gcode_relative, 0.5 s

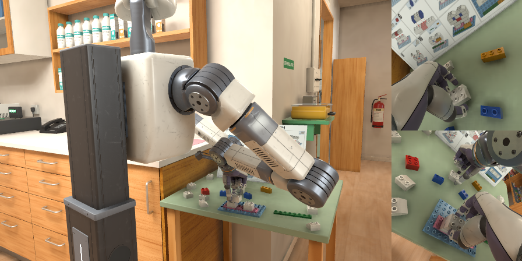R 386 -62 53, 1 -1 -100, 97 23 1, 13, tips 14 28 124, 15 68 125, 6 45 62, -10 43 56, -22 41 51. L 556 12 23, 0 0 -100, -93 -36 0, 29, tips 15 -16 124, 15 -77 125, 7 -44 74, -10 -40 66, -21 -39 59. Base. Camera -473 -663 447, 74 66 -14, 67 -74 -3

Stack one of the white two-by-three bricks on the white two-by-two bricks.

T1 G91 G1 X0.3 Y0.6 Z-13.0 A0.0 B0.0 C0.0 S0.0
T2 G91 G1 X-0.2 Y0.1 Z-0.8 A0.0 B0.0 C0.0 S28.7
